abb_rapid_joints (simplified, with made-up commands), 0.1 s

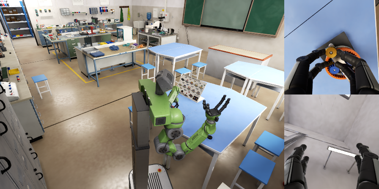R joints 5 -26 66 105 -4 46 -9, 325 -238 693, -8 -8 99, -99 -8 -9, 126, tips 18 -74 147, 18 74 147, -18 74 147, -18 -74 147. L joints 45 3 60 49 120 148 67, 410 532 90, 0 -1 -100, -99 12 0, 24, tips 19 19 147, 18 -22 147, -18 -16 145, -18 17 145. Torso joints 644. Base. Camera -294 -953 1233, 17 84 -51, 98 -20 0
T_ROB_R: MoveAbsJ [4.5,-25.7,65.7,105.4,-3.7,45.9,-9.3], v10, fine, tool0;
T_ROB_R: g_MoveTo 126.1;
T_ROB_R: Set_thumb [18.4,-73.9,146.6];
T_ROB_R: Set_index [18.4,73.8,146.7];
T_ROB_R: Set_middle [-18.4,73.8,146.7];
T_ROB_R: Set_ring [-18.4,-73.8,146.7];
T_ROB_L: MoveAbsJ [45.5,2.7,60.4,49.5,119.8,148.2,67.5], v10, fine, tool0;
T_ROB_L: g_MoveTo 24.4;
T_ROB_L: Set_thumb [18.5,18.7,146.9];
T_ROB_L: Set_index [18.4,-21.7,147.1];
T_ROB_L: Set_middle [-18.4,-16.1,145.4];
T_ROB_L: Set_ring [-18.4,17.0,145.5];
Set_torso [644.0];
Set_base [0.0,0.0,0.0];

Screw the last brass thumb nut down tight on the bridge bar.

T_ROB_R: MoveAbsJ [4.5,-25.8,65.8,105.5,-3.7,45.9,-9.3], v10, fine, tool0;
T_ROB_R: Set_thumb [18.4,-73.8,146.7];
T_ROB_R: Set_index [18.4,73.6,146.7];
T_ROB_R: Set_middle [-18.4,73.6,146.7];
T_ROB_R: Set_ring [-18.4,-73.6,146.7];
T_ROB_L: MoveAbsJ [44.4,2.0,64.2,44.4,123.2,143.7,41.8], v300, fine, tool0;
T_ROB_L: g_MoveTo 8.7;
T_ROB_L: Set_thumb [18.5,13.2,144.9];
T_ROB_L: Set_index [18.4,-10.7,143.6];
T_ROB_L: Set_middle [-18.4,-12.1,144.4];
T_ROB_L: Set_ring [-18.4,13.0,144.4];
Set_base [-0.1,-0.1,0.0];
